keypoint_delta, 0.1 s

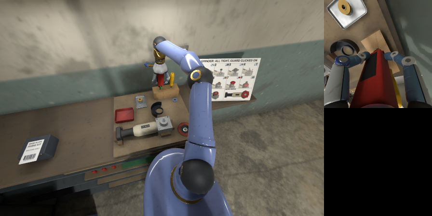R -13 541 660, -1 100 0, 71 0 70, 39, tips 0 -30 146, 21 12 146, -25 16 145. Base. Head -14 52. Camera 696, 0 78 62, 100 0 0

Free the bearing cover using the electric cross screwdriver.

R500499499512501512489500490t500532483i463479471m537477474 B500500500 E499500
